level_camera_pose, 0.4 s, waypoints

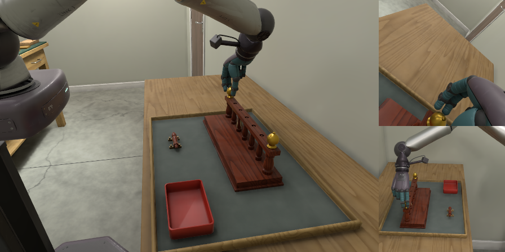R 130 275 747, 0 100 -1, -22 0 98, 32, tips 16 24 124, 24 70 125, 6 71 125, -10 42 58, -21 41 52. Base. Camera 1265, -1 48 88, 100 2 0
R533569437500600499478500598032t500500500i500500500m500500500r500500500l500500500 B500500500

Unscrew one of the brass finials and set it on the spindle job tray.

R532569437500600500570500572037t500497500i499502501m500502500r500500504l500499505 B499500500
